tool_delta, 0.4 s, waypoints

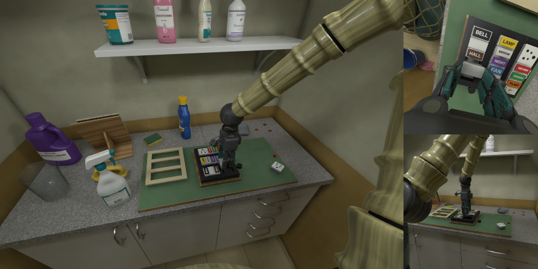R 107 534 506, 0 100 -1, -20 0 98, 44. Base. Head -15 38. Camera 658, 0 61 79, 100 0 0

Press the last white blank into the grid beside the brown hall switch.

R501501521500500501490 B500500500
